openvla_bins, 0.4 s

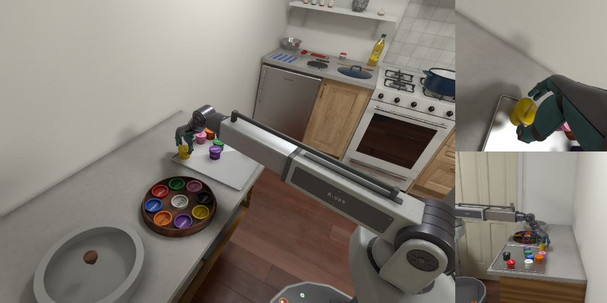R -188 -19 1084, -9 80 60, -67 -49 56, 62, tips 14 9 122, 24 86 123, 6 86 123, -8 29 72, -18 31 65. Camera 1565, 9 -80 -60

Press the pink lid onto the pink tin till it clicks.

129 119 122 128 128 128 168 128 128 128 128 128 128 128 128 128 128 129 131 127 129 130
